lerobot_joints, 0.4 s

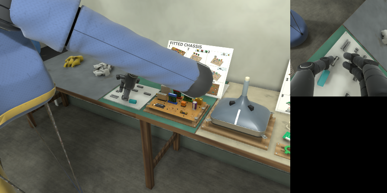R joints 52 30 -80 99 -56 -14 94, 645 88 820, -3 53 -85, 67 64 38, 26, tips 0 -25 177, 15 23 178, -15 23 178. Torso joints 866. Base. Camera -98 -829 1520, 60 60 -53, 67 -74 -6
{"j1.pos": 52.5, "j2.pos": 30.2, "j3.pos": -79.7, "j4.pos": 98.7, "j5.pos": -56.1, "j6.pos": -14.4, "j7.pos": 93.6, "grip.pos": 17, "thumb_x.pos": 0.0, "thumb_y.pos": -24.8, "thumb_z.pos": 176.8, "index_x.pos": 15.2, "index_y.pos": 23.1, "index_z.pos": 178.1, "middle_x.pos": -15.2, "middle_y.pos": 23.3, "middle_z.pos": 178.2, "t1.pos": 865.7, "forward.pos": 0.0, "left.pos": 0.0, "turn_left.pos": 0.0}

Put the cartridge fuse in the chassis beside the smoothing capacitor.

{"j1.pos": 52.2, "j2.pos": 30.2, "j3.pos": -79.8, "j4.pos": 98.5, "j5.pos": -55.5, "j6.pos": -14.6, "j7.pos": 92.8, "grip.pos": 17, "thumb_x.pos": 0.0, "thumb_y.pos": -25.0, "thumb_z.pos": 176.9, "index_x.pos": 15.2, "index_y.pos": 23.3, "index_z.pos": 178.6, "middle_x.pos": -15.2, "middle_y.pos": 23.6, "middle_z.pos": 178.4, "t1.pos": 865.7, "forward.pos": 0.0, "left.pos": 0.0, "turn_left.pos": 0.0}
